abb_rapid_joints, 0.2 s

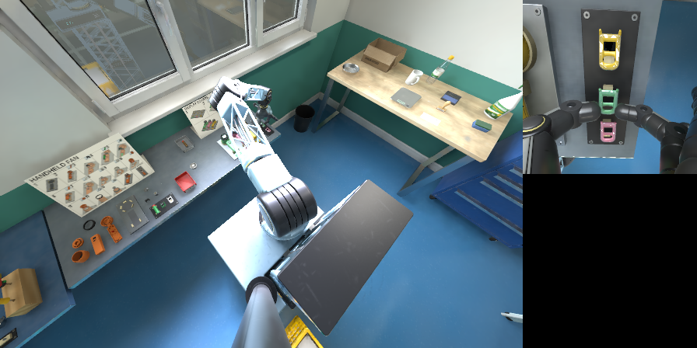R joints 13 85 -48 67 65 54 20, 704 -502 25, 0 -1 -100, -1 -100 1, 17, tips 0 -24 158, 30 116 164, 0 17 160, -30 115 165. Torso joints 635. Camera -11 160 1028, 36 -32 -88, -67 -75 0
MoveAbsJ [13.3,84.8,-48.5,67.2,65.3,54.5,19.8], vmax, fine, tool0;
g_MoveTo 17.4;
Set_thumb [0.0,-24.1,157.8];
Set_index [30.3,116.1,163.8];
Set_middle [0.0,16.7,160.1];
Set_ring [-30.3,115.0,165.3];
Set_torso [634.8];

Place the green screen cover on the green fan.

MoveAbsJ [11.6,81.9,-48.9,70.6,64.7,54.9,19.2], vmax, fine, tool0;
g_MoveTo 13.9;
Set_thumb [0.0,-22.8,157.3];
Set_index [30.3,116.4,163.6];
Set_middle [0.0,15.3,159.2];
Set_ring [-30.3,119.4,161.1];
